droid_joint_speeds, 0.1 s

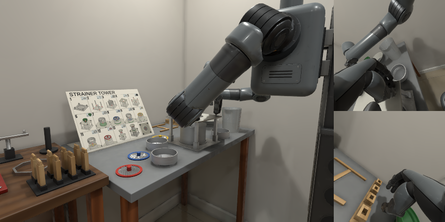R joints 22 44 -22 85 20 -47 37, 698 -375 106, 24 -4 -97, 96 -12 24, 38, tips 16 20 123, 26 74 125, 6 74 125, -13 40 66. L joints 38 22 -64 128 36 -81 20, 344 -136 166, 0 2 -100, -29 96 2, 22, tips 17 -29 123, 25 -66 124, 6 -68 124, -14 -43 56. Torso joints 674. Base. Camera -35 775 312, 60 -79 -15, -80 -61 0

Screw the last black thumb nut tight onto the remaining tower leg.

[-0.01, 0.00, 0.00, 0.01, 0.00, 0.00, 0.00, 0.61, 0.000, 0.000, 0.000, 0.000, 0.000, 0.000, 0.000, 0.000, 0.000, 0.000, 0.000, 0.000, -0.01, 0.01, 0.00, 0.06, -0.01, -0.04, 0.03, 0.93, 0.000, 0.000, 0.000, 0.000, 0.000, 0.000, 0.000, 0.000, 0.000, 0.000, 0.000, 0.000, 0.000, 0.000, 0.000, 0.00]
